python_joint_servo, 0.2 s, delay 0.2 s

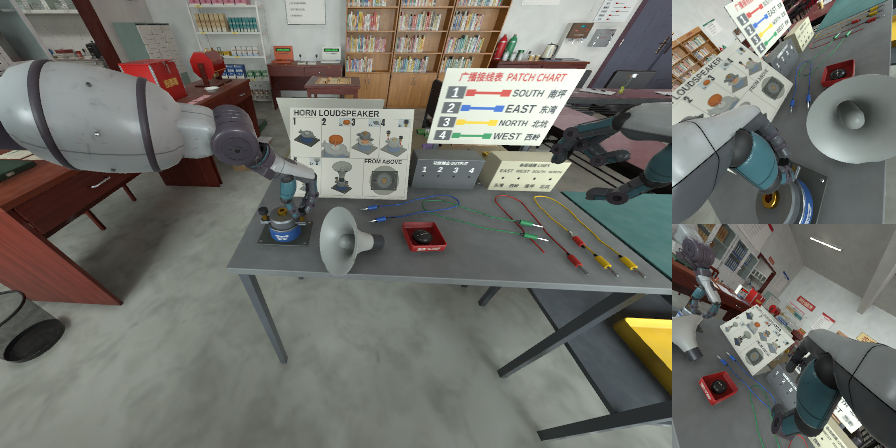R joints 151 91 -102 123 98 -38 -7, 661 -357 1076, 41 19 -89, 69 57 44, 38, tips 22 18 144, 22 98 145, 9 54 93. L joints 150 55 -122 115 82 -41 27, 722 176 897, 0 1 -100, -80 60 1, 14, tips 21 -41 153, 28 -76 154, 6 -75 154. Torso joints 316. Base. Camera 252 12 1273, 74 11 -66, 14 -99 0
right.servo_j([2.629, 1.581, -1.779, 2.149, 1.713, -0.672, -0.128])
right.gripper.move(0.038)
right.move_thumb(0.022, 0.018, 0.144)
right.move_index(0.022, 0.098, 0.145)
right.move_middle(0.009, 0.054, 0.093)
left.servo_j([2.623, 0.968, -2.135, 2.015, 1.439, -0.707, 0.464])
left.gripper.move(0.014)
left.move_thumb(0.021, -0.041, 0.153)
left.move_index(0.028, -0.076, 0.154)
left.move_middle(0.006, -0.075, 0.154)
torso.move(0.316)
base.move(0.000, 0.000, 0.000)

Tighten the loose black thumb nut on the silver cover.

right.servo_j([2.633, 1.582, -1.778, 2.149, 1.715, -0.675, -0.129])
right.move_thumb(0.022, 0.019, 0.144)
left.servo_j([2.389, 1.003, -1.846, 1.875, 1.873, -0.834, -0.363])
left.gripper.move(0.000)
left.move_thumb(0.026, -0.079, 0.136)
left.move_index(0.029, -0.053, 0.144)
left.move_middle(0.007, -0.062, 0.148)
torso.move(0.315)
